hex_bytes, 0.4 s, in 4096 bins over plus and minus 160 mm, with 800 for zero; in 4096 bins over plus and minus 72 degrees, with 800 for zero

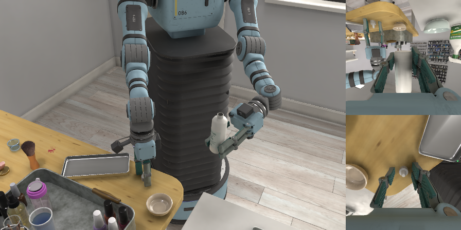R -82 702 686, 0 100 0, -30 0 95, 42. L 120 586 685, -74 26 -62, 65 -1 -76, 38. Camera 721, 0 58 81, 100 0 0

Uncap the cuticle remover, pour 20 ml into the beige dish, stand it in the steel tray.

7EB7F26868257C383B7828058028068037F67F7C76
